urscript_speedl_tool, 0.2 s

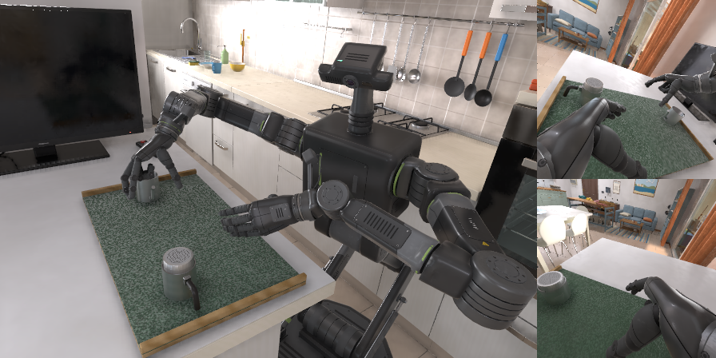R -253 425 765, 22 90 -39, -83 -3 -56, 96, tips 15 -13 123, 24 106 124, 6 107 125, -10 40 66, -22 39 59. L -28 438 717, -52 47 72, 81 -2 59, 96, tips 15 12 123, 21 -106 124, 3 -106 125, -13 -107 122, -28 -103 103. Base. Camera 561, 3 45 89, 100 -6 0

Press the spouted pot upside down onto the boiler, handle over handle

speedl(in_tool([-0.193, -0.033, -0.121, -0.05, 0.39, 0.12]), a=5) # right
rq_move(0) # right
set_thumb([0.000, 0.000, 0.000]) # right
set_index([0.000, 0.000, 0.000]) # right
set_middle([0.000, 0.000, 0.000]) # right
set_ring([0.000, 0.000, 0.000]) # right
set_little([0.000, 0.000, 0.000]) # right
speedl(in_tool([0.000, 0.000, 0.000, 0.00, 0.00, 0.00]), a=5) # left
rq_move(0) # left
set_thumb([0.000, 0.000, 0.000]) # left
set_index([0.000, 0.000, 0.000]) # left
set_middle([0.000, 0.000, 0.000]) # left
set_ring([0.000, 0.000, 0.000]) # left
set_little([0.000, 0.000, 0.000]) # left
set_base([0.000, 0.000, 0.00])
